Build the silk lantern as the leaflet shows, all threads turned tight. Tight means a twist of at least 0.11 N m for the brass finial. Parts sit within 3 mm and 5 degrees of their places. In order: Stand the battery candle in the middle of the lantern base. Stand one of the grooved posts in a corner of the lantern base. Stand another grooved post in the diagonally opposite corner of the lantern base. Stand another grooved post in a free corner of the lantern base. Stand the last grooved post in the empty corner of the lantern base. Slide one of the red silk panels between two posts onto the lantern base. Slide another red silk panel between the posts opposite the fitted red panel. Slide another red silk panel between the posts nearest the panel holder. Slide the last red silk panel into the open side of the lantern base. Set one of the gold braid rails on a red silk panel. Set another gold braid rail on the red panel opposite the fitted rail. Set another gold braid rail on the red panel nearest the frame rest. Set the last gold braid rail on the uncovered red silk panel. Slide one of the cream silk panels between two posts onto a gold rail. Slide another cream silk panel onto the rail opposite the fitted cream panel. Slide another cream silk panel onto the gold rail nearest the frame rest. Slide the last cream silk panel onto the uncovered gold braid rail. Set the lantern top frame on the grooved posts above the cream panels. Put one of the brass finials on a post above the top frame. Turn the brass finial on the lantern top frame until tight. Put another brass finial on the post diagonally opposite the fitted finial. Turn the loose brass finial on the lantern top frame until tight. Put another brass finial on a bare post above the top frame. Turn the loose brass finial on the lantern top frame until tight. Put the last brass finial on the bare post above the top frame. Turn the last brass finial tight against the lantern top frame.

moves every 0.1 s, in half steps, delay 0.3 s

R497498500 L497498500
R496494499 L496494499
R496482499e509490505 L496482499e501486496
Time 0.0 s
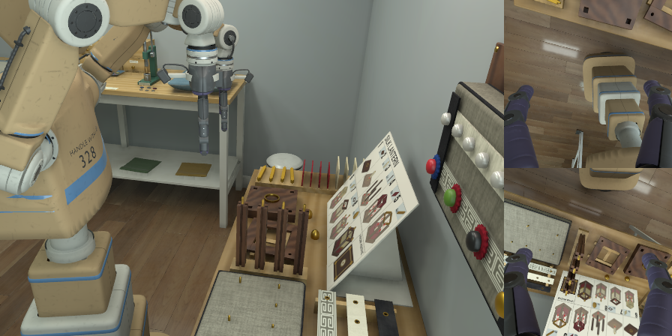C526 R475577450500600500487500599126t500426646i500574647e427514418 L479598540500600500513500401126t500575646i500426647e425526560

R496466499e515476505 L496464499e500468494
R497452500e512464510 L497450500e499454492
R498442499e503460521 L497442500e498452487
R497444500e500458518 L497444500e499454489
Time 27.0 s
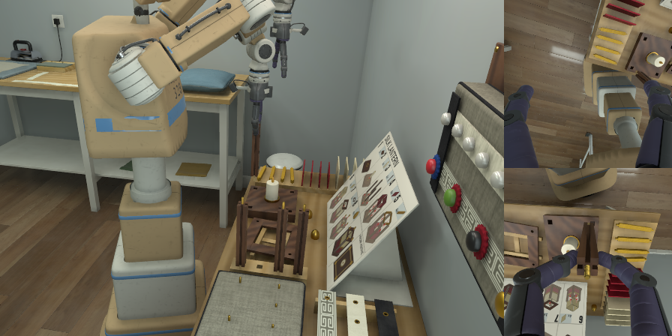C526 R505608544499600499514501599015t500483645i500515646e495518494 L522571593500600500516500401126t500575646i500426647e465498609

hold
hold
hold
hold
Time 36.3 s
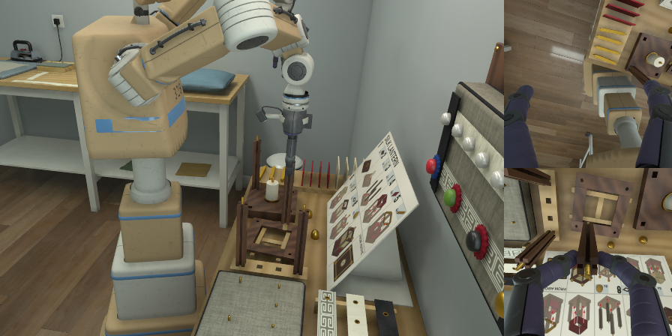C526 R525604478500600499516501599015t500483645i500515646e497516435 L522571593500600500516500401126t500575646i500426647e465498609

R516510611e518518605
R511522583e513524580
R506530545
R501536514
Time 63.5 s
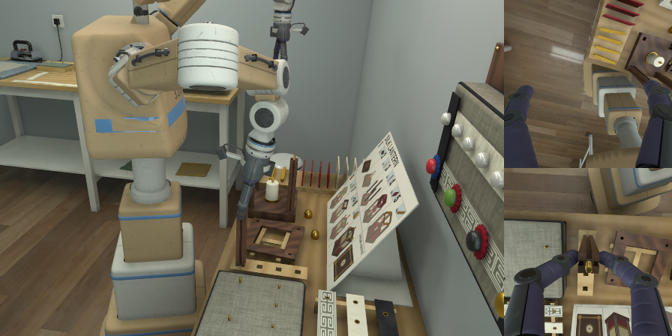C526 R497620447480598503516500599019t500482647i500518647e481529406 L522571593500600500516500401126t500575646i500426647e465498609

R499432504i500479490
R508408518t500516493i500478490
R521402537
R537408561
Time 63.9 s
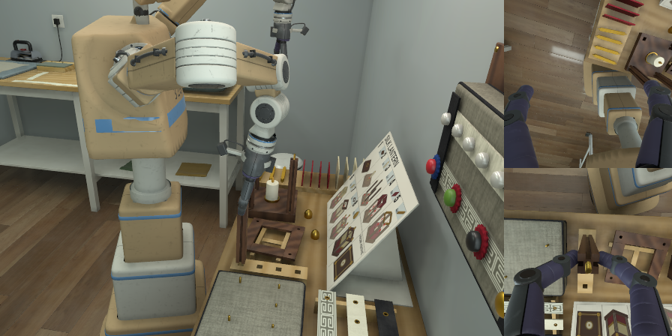C526 R497614447480598504516500599015t500484645i500516646e479526406 L522571593500600500516500401126t500575646i500426647e465498609

R545422573
R541444566e530446573
R529460549e515454560
R513478524e505474534
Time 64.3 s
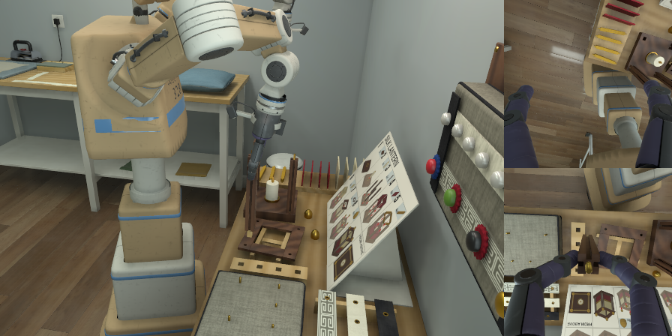C526 R504596458480598503516500599015t500484645i500516646e483515416 L522571593500600500516500401126t500575646i500426647e465498609

hold
R497496500
hold
R499498502 L497500503
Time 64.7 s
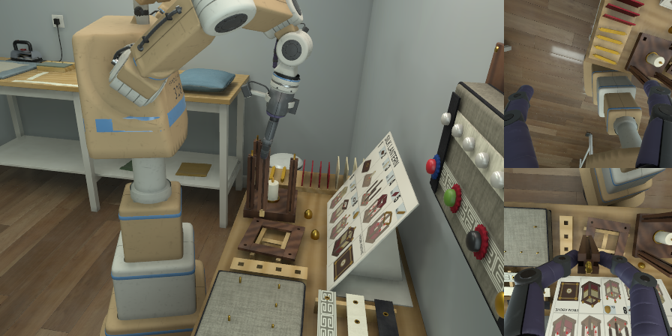C526 R508591464480598503516500599015t500484645i500516646e485509423 L522571593500600500516500401126t500575646i500426647e465498609

R497508503e519540493 L497510503e502512494
R496524502e528570489 L496526502e500526494
R497538500e519570493 L496538502e500538494
R497540500e509552502 L496540502e500540494
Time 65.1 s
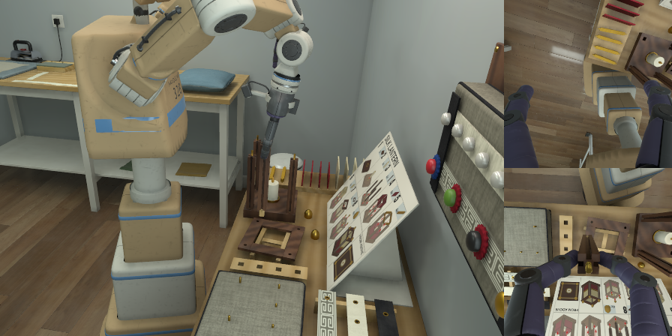C526 R509591464480598503516500599015t500484645i500516646e486511423 L522572593500600500516500401126t500575646i500426647e465498609

R496532502e505538504 L496532502e498536493
R496516502e503522505 L496518502e498522493
L496504502
hold
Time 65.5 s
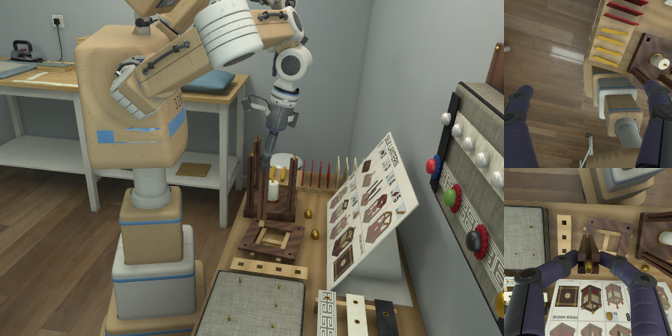C526 R509600464480598504516500599015t500484645i500516646e488523421 L522580593500600500516500401126t500575646i500426647e464505608

hold
hold
hold
R497490503e503492505 L496492502e503496497
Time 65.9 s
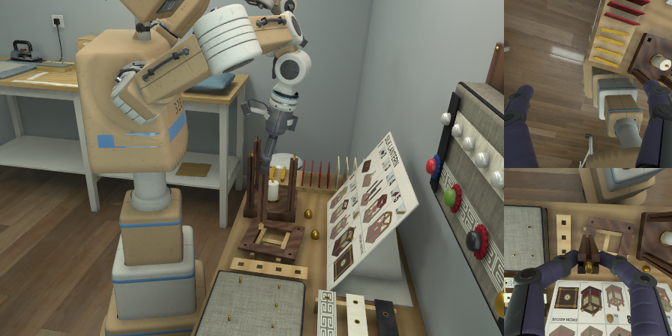C526 R509600464480598504516500599015t500484645i500516646e488524421 L522581593500600500516500401126t500575646i500426647e464506608

R496476502e503478505 L496476502e501480496
R496460502e503464505 L496460502e501464493
R496452502e503456505 L496454502e501456493
R497458503e505458504 L496460502e502458494
R497470503e505470504 L497472503e504470495
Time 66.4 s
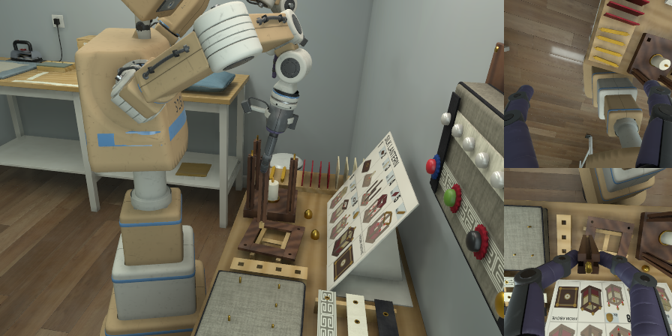C526 R509597464480598503516500599015t500484645i500516646e487520421 L522578593500600500516500401126t500575646i500426647e463502608

Le504490495
hold
hold
hold
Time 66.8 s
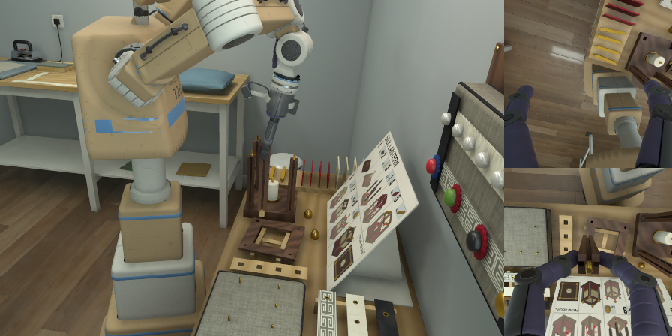C526 R509590464480598504516500599015t500484645i500516646e488514421 L522571593500600500516500401126t500575646i500426647e463495607

hold
R496500502 L496500502
R496512502e505516504 L496512502e504516495
R496530502e505532504 L496530502e502534494
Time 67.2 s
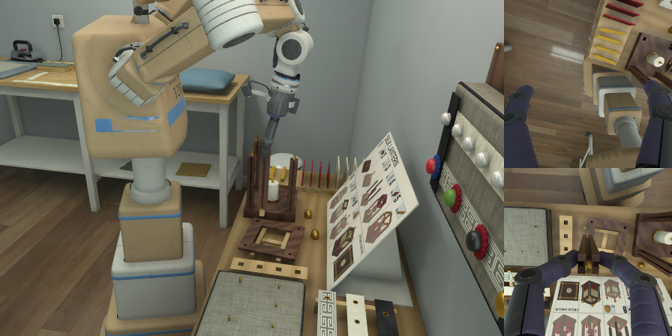C526 R509590464480598504516500599015t500484645i500516646e488514421 L522571593500600500516500401126t500575646i500426647e463495607

R499540502e503544505 L496542502e502546494
R499538502e503544505 L497542503e502546494
R496528502e503534505 L497530503e501534496
R496512502 L496512502e501516496
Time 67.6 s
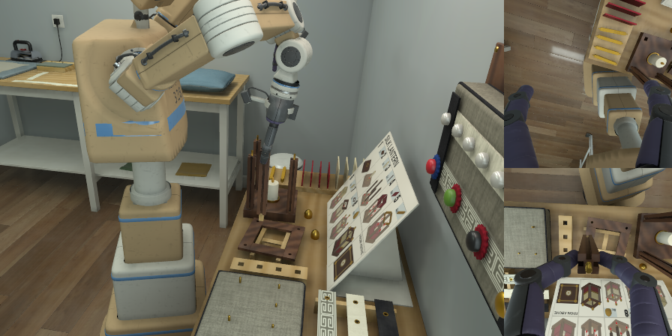C526 R509596464480598503516500599015t500484645i500516646e488520421 L522577593500600500516500401126t500575646i500426647e463500607

hold
hold
hold
hold
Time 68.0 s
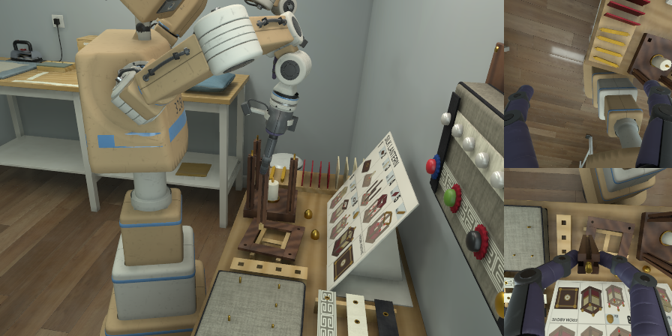C526 R509600464480598503516500599015t500484645i500516646e488524421 L522581593500600500516500401126t500575646i500426647e462504607

R497496503
R496486502e503488505 L496488502e504494495
R496470502e502472504 L496470502e502476494
R496458502e503460505 L496456502e502462494
R496454502e503456505 L496454502e504458495
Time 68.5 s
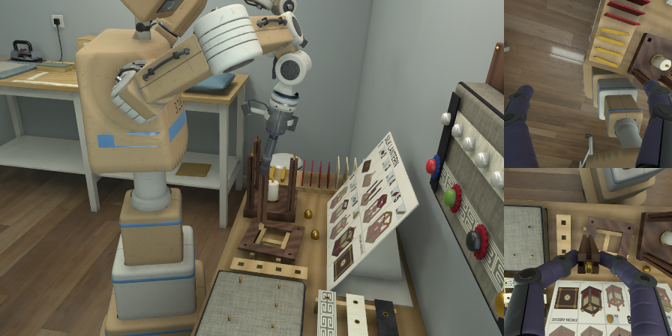C526 R509600464480598503516500599015t500484645i500516646e488523421 L522581593500600500516500401126t500575646i500426647e462503607

R497460503e505462504 L496462502e505464497
R497476503e506478505 L497478503e505480497
hold
hold
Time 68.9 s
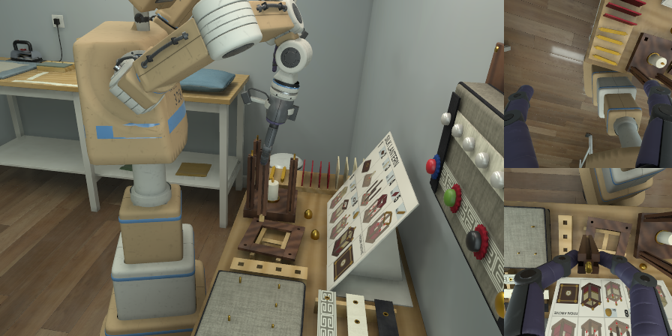C526 R509592464480598503516500599015t500484645i500516646e488515421 L522573593500600500516500401126t500575646i500426647e461495606

hold
hold
L496498502
R496504502e503506505 L496506502e505510497
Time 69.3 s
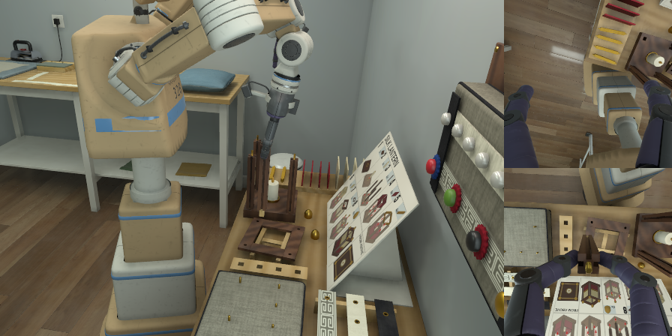C526 R509591464480598503516500599015t500484645i500516646e488514421 L522571593500600500516500401126t500575646i500426647e461494606

R497518503e503522505 L496520502e504526495
R499534502e505538504 L496536502e504540495
R497540500e505544504 L497542503e504546495
R496536502e503540503 L499538502e504544495
R496522502e502526504 L496522502e503530497
